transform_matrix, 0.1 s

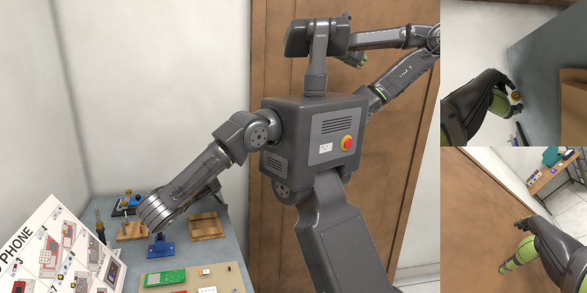R 215 -384 585, 82 -55 -14, -57 -80 -20, 96, tips 15 -12 123, 21 106 124, 4 106 125, -13 107 122, -28 104 102. L 411 241 17, 63 45 -63, -58 81 0, 24, tips 16 -20 124, 15 -74 125, 7 -44 72, -10 -40 62, -22 -40 55. Base. Camera -529 609 578, 84 -45 -32, -48 -88 -2
right matrix: 0.002 -0.571 0.821 0.215 -0.250 -0.795 -0.552 -0.384 0.968 -0.204 -0.144 0.585; gripper: 0.096; thumb: 0.015 -0.012 0.123; index: 0.021 0.106 0.124; middle: 0.004 0.106 0.125; ring: -0.013 0.107 0.122; little: -0.028 0.104 0.102
left matrix: -0.517 -0.580 0.629 0.411 -0.368 0.814 0.449 0.241 -0.773 0.001 -0.635 0.017; gripper: 0.024; thumb: 0.016 -0.020 0.124; index: 0.015 -0.074 0.125; middle: 0.007 -0.044 0.072; ring: -0.010 -0.040 0.062; little: -0.022 -0.040 0.055
base: 0.000 0.000 0.000

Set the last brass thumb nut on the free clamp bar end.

right matrix: 0.004 -0.571 0.821 0.215 -0.250 -0.795 -0.552 -0.384 0.968 -0.203 -0.146 0.585
left matrix: -0.537 -0.580 0.612 0.412 -0.380 0.814 0.438 0.241 -0.753 0.003 -0.658 0.017; middle: 0.006 -0.043 0.073; ring: -0.010 -0.041 0.065; little: -0.021 -0.040 0.058
